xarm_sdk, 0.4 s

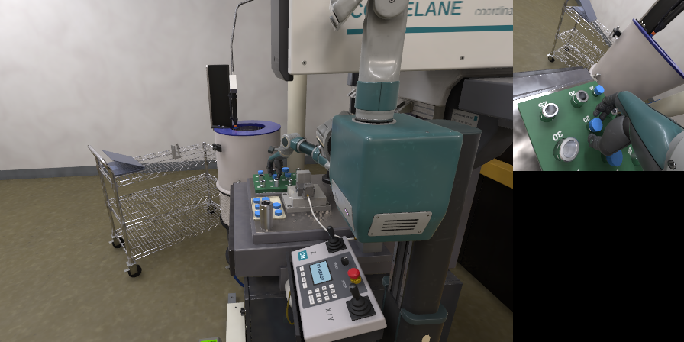R 169 -811 58, -1 0 -100, 53 -85 0, 34, tips 15 22 124, 24 71 125, 6 72 125, -10 41 63, -22 40 56. Base. Camera 293 559 610, -2 -93 -36, -100 3 -3
arm.set_servo_cartesian([169.1, -811.3, 57.9, -179.8, 0.2, 32.1])
arm.set_gripper_position(301)
arm.move_thumb(14.6, 22.3, 124.0)
arm.move_index(23.7, 71.0, 124.9)
arm.move_middle(5.7, 71.7, 124.8)
arm.move_ring(-9.9, 40.6, 62.9)
arm.move_little(-21.8, 39.7, 56.1)
base.move(0.0, 0.0, 0.0)

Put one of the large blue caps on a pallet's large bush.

arm.set_servo_cartesian([170.9, -787.0, 86.5, -179.8, 0.2, 32.1])
arm.set_gripper_position(304)
arm.move_thumb(14.3, 22.0, 124.0)
arm.move_index(23.7, 71.1, 124.9)
arm.move_middle(6.7, 71.7, 124.8)
arm.move_ring(-9.9, 40.7, 65.8)
arm.move_little(-21.5, 39.7, 58.0)
